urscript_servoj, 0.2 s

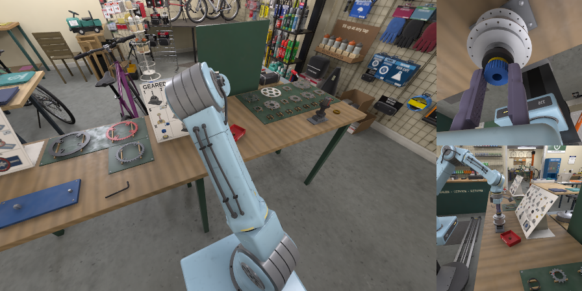R joints -19 38 -46 95 11 71 140, 577 -97 146, 0 0 -100, -28 -96 0, 26. Torso joints 530. Camera 14 151 640, 64 -29 -71, -41 -91 0
servoj([-0.3392, 0.6568, -0.8079, 1.6544, 0.1888, 1.2472, 2.4505])
rq_move(163)
set_torso([0.530])

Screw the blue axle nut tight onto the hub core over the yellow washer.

servoj([-0.3823, 0.6731, -0.8739, 1.6701, 0.2285, 1.2614, 2.6902])
rq_move(255)
